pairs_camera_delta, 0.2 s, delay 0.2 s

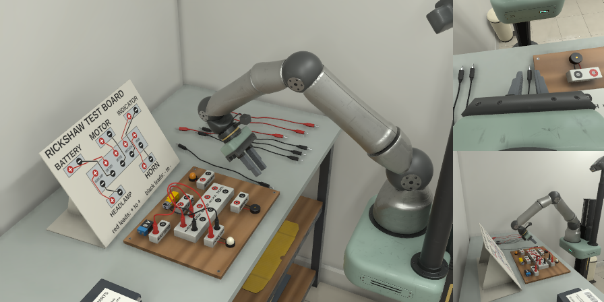R 96 53 1679, 63 77 10, -49 50 -71, 24. Camera 1048, -2 -83 -56

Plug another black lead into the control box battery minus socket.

position x=-2 y=+1 z=+4 rotation rx=+4.1 ry=-3.3 rz=+6.3 grip=-10
